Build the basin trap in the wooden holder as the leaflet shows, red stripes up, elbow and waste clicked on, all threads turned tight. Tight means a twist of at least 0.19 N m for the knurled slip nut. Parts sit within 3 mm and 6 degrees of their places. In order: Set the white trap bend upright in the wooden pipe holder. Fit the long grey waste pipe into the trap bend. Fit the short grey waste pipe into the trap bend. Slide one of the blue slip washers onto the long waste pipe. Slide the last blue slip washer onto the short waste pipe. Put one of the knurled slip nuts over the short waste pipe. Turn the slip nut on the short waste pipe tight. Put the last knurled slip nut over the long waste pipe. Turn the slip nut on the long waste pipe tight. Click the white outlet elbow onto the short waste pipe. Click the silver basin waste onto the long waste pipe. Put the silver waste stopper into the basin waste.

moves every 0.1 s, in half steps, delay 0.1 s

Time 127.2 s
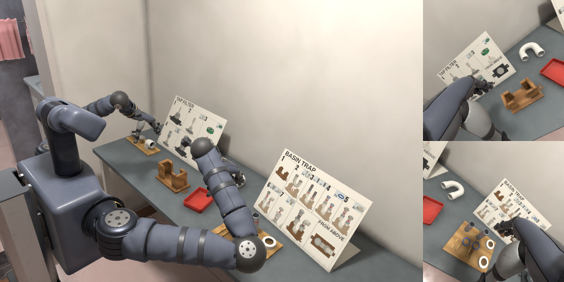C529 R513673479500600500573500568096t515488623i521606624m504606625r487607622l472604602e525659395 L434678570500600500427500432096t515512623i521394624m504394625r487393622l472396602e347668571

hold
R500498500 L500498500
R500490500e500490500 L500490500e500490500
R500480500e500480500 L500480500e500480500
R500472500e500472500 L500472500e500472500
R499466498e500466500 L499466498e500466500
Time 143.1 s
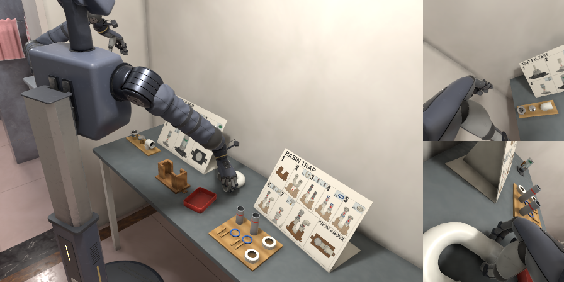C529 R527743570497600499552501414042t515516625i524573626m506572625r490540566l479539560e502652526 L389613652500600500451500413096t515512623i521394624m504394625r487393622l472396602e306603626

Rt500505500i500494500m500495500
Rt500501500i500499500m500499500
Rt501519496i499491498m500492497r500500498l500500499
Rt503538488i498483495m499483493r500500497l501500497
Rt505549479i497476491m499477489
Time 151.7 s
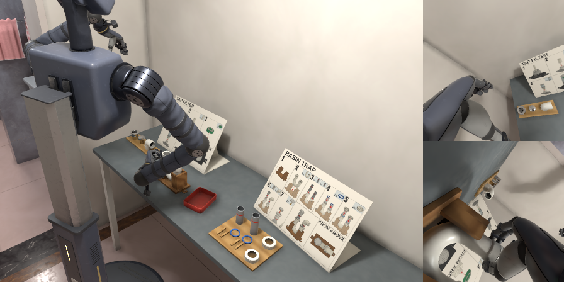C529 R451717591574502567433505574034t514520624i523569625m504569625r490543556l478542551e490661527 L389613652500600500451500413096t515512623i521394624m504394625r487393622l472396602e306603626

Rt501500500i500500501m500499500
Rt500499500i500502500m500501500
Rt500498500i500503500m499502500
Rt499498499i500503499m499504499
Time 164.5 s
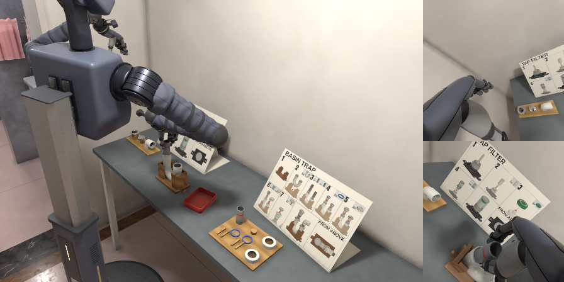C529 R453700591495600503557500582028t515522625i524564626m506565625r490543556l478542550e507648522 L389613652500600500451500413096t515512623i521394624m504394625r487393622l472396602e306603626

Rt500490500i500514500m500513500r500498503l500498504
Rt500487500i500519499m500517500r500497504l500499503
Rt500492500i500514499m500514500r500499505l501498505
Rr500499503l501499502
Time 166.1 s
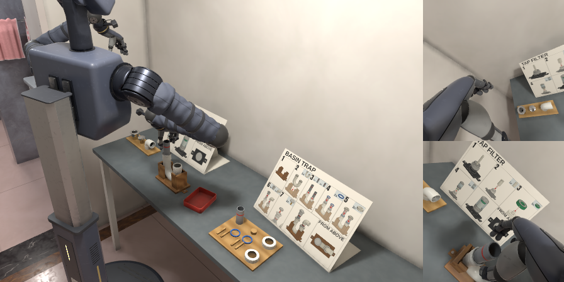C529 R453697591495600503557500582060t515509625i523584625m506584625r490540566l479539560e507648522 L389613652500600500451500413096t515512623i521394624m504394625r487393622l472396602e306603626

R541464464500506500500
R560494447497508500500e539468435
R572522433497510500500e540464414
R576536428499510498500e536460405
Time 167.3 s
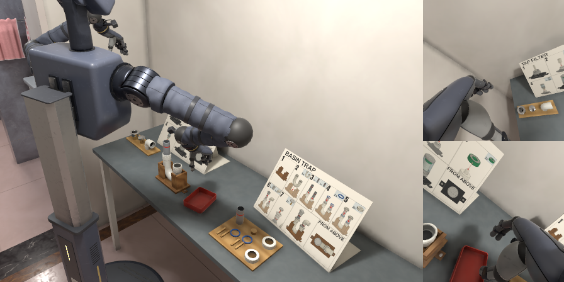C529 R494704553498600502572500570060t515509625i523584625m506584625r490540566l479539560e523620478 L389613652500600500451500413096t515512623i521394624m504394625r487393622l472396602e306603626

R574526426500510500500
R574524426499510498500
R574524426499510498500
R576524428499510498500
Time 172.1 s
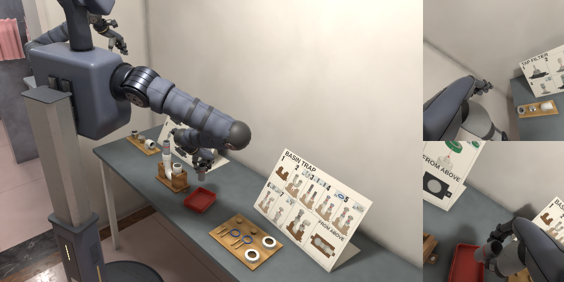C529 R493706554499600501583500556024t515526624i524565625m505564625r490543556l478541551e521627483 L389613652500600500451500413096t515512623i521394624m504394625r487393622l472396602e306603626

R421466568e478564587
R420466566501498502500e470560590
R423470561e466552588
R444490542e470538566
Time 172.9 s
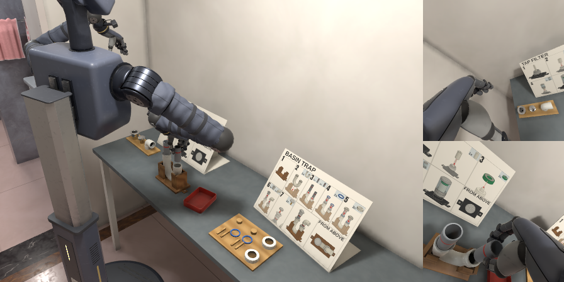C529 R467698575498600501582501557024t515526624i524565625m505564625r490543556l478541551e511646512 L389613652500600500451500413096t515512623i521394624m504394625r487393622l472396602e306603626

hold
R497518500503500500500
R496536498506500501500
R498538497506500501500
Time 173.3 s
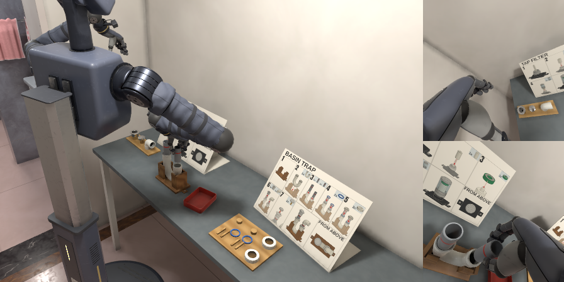C529 R466700575498600502582500557024t515526624i524565625m505564625r490543556l478541551e511647511 L389613652500600500451500413096t515512623i521394624m504394625r487393622l472396602e306603626

R500532497
R500536500
R498538501
R498524501
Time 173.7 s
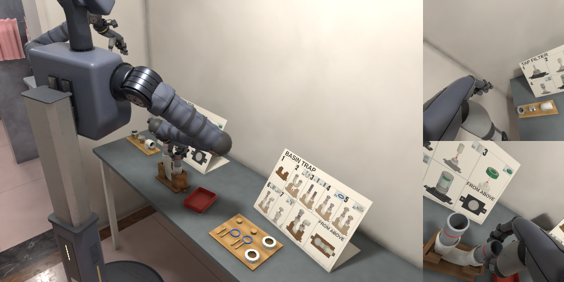C529 R466708575498600505582499557024t515526624i524565625m505564625r490543556l478541551e509649509 L389613652500600500451500413096t515512623i521394624m504394625r487393622l472396602e306603626

R500508500
hold
hold
Rt501517495i498491497m500492497
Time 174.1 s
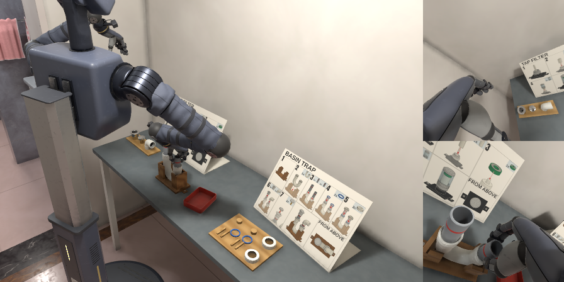C529 R466711575498600505582499557024t515526624i524565625m505564625r490543556l478541551e509650508 L389613652500600500451500413096t515512623i521394624m504394625r487393622l472396602e306603626

Rt500506499i499497499m500497499
Rt500499500i500501500m500501500
Rt500498500i501502500m500502500
Rt500497500i500503500m500503500
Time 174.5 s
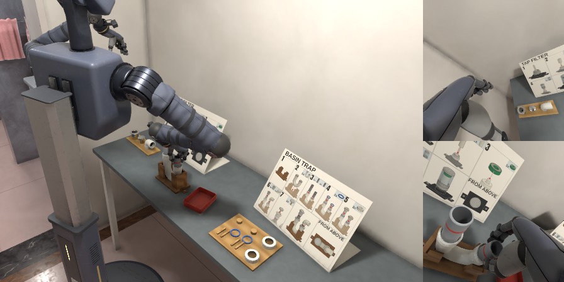C529 R466711575498600505582499557026t515524625i524566625m505565625r490543556l478541551e509650508 L389613652500600500451500413096t515512623i521394624m504394625r487393622l472396602e306603626

Rt500497500i500504500m500504500
Rt500493500i500509500m500510500r500498504l500500503
Rt500495500l500499503
Ri500505500m501506500r500498507l501498506
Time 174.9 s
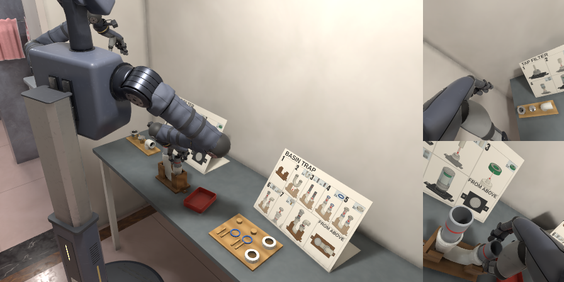C529 R466711575498600505582499557036t515520625i524571625m506571626r490543556l478541551e509650508 L389613652500600500451500413096t515512623i521394624m504394625r487393622l472396602e306603626

Rr500500504l500499504
Rr500500502l500500503
Rr500500502l500500502
hold
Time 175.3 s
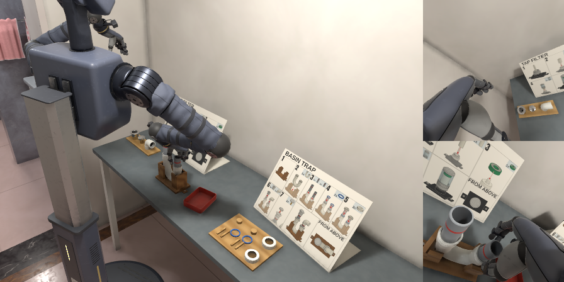C529 R466711575498600505582499557045t515517625i524576625m506577626r490541563l478540558e509650508 L389613652500600500451500413096t515512623i521394624m504394625r487393622l472396602e306603626

Rr500500502
Rr500500502l500500501
hold
Re488514484
Re472530463
Rl501499501e462538453
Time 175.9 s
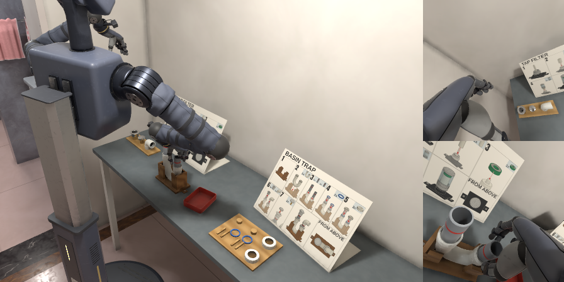C529 R466711575497600504582500557045t515517625i524576625m506577626r490541566l478540559e508651507 L389613652500600500451500413096t515512623i521394624m504394625r487393622l472396602e306603626

Re457540453
Re452540453
R498500501e446538455
Re442536456
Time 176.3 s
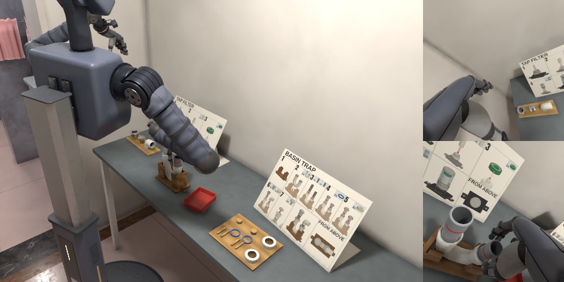C529 R466711575497600504582500557045t515517625i524576625m506577626r490541566l479539560e499660497 L389613652500600500451500413096t515512623i521394624m504394625r487393622l472396602e306603626

R500500500e436534458
Re431532459
Re427530463
Re421528465
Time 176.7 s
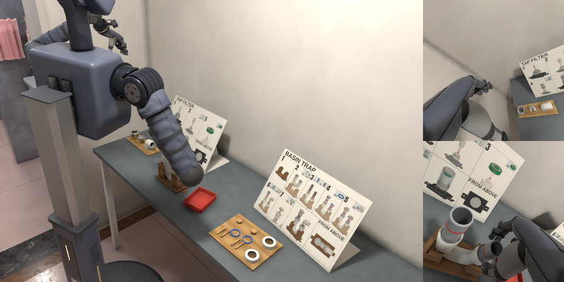C529 R466711575497600504582500557045t515517625i524576625m506577626r490541566l479539560e485667487 L389613652500600500451500413096t515512623i521394624m504394625r487393622l472396602e306603626

Re436518476
R500500500
hold
hold
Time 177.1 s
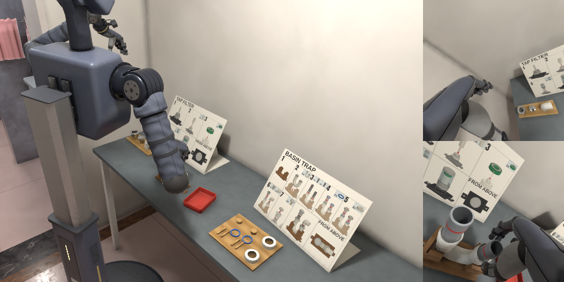C529 R466711575497600504582500557045t515517625i524576625m506577626r490541566l479539560e473671482 L389613652500600500452500413096t515512623i521394624m504394625r487393622l472396602e306603626

hold
R502470499t500499500i500502500m500501500
R502442496500502500500
R515442484503510500500
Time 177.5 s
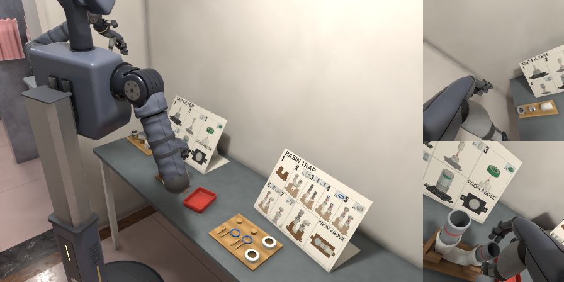C529 R466707575498600505582499557046t515516625i524577625m506577626r490541566l479539560e474671482 L389613652500600500451500413096t515512623i521394624m504394625r487393622l472396602e306603626

R530460470504520502500
R541490459506530501500
R547514452507536502500
R550526450507536502500e495486451
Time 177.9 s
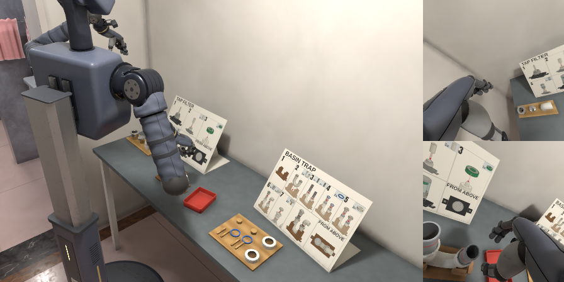C529 R473701568498600509591498541047t515516625i524578625m507577626r490541566l479539560e473670478 L389613652500600500451500413096t515512623i521394624m504394625r487393622l472396602e306603626

R548526451507536500500e495484454
R548526451507536500500e489484456
R547526449508536501500e484484459
R547528449507538500500e482488463
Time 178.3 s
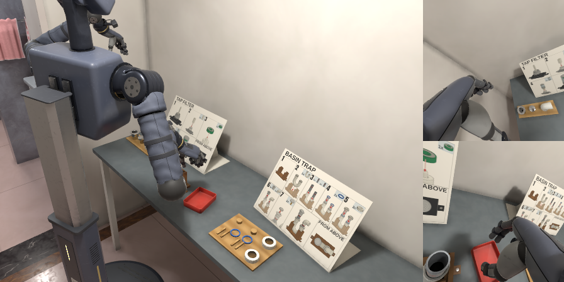C529 R484707558500599515599498515047t515516625i524578625m507577626r490541566l479539560e472666468 L389613652500600500451500413096t515512623i521394624m504394625r487393622l472396602e306603626

R545528451507538500500e481490469
R544526449507536500500e481490472
R544526449508536497500e478490474
R543526450508536497500e477492480
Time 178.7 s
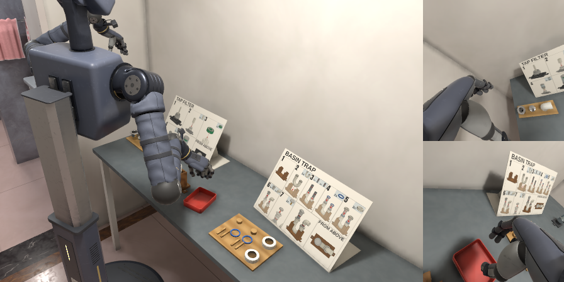C529 R496713546506598521599498484047t515516625i524578625m507577626r490541566l479539560e467663459 L389613652500600500451500413096t515512623i521394624m504394625r487393622l472396602e306603626

R543528450508536497500e477494483
R541528449508536497500e478498487
R541526449508538497500e476500491
R540526450508538497500e476500495
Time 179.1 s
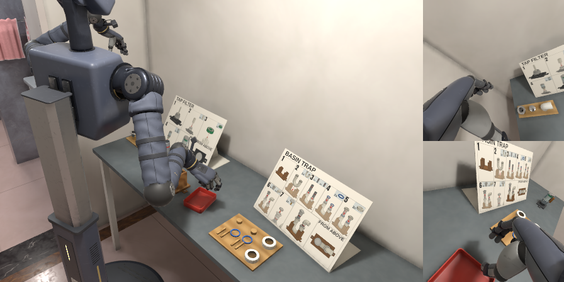C529 R504719536513596524592498460047t515516625i524578625m507577626r490541566l479539560e463662456 L389613652500600500451500413096t515512623i521394624m504394625r487393622l472396602e306603626

R537526449506536495500e479502499
R536526448505536496500
R537524449505536496500
R537524449506536495500
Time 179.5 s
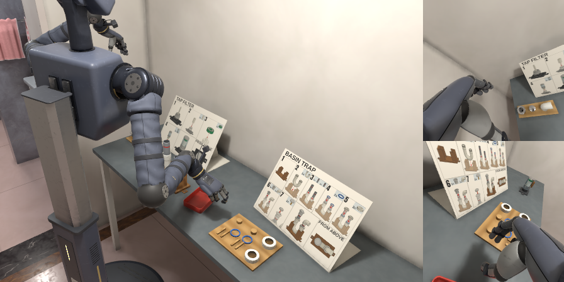C529 R514725524523594524575499434047t515516625i524578625m507578626r490541566l479539560e457663455 L389613652500600500451500413096t515512623i521394624m504394625r487393622l472396602e306603626

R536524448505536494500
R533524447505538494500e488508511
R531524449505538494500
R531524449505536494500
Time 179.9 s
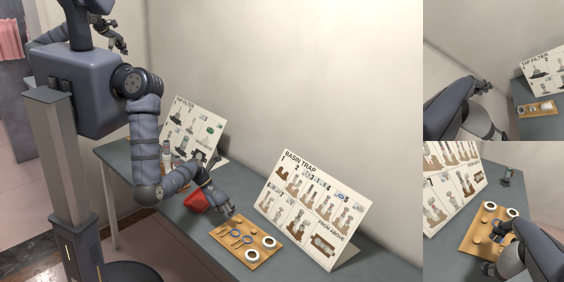C529 R521729514532592521556499417047t515516625i524578625m507578626r490541566l479539560e454664456 L389613652500600500451500413096t515512623i521394624m504394625r487393622l472396602e306603626

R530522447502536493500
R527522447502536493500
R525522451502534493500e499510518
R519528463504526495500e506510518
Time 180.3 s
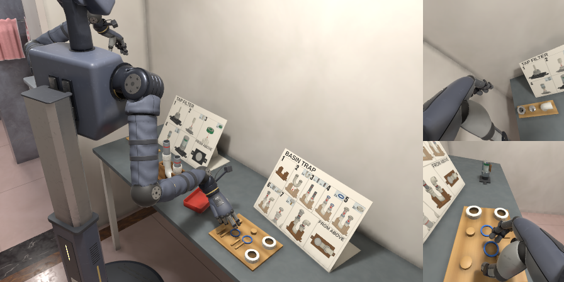C529 R528734502541590514532500405047t515516625i524578625m507578626r490541566l479539560e452667460 L389613652500600500451500413096t515512623i521394624m504394625r487393622l472396602e306603626

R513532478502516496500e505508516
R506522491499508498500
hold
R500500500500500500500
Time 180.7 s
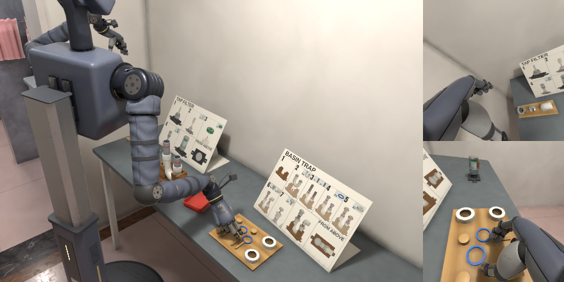C529 R531740498545589510522500402047t515516625i524578625m507578626r490541566l479539560e453668464 L389613652500600500451500413096t515512623i521394624m504394625r487393622l472396602e306603626

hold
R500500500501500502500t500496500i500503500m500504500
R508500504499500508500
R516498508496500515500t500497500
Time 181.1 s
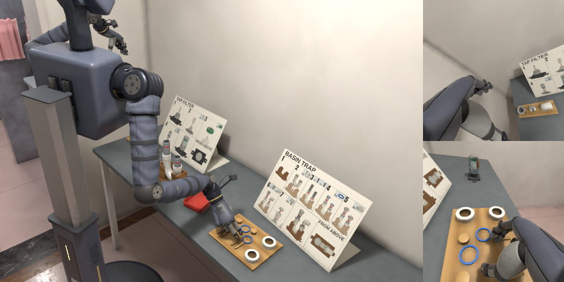C529 R531740498544589510522500402050t515514625i524579625m507580626r490541566l479539560e453668464 L389613652500600500451500413096t515512623i521394624m504394625r487393622l472396602e306603626

R523500510494500522500
R525502513493500528500
R529500515494500532500
R528500514494500532500
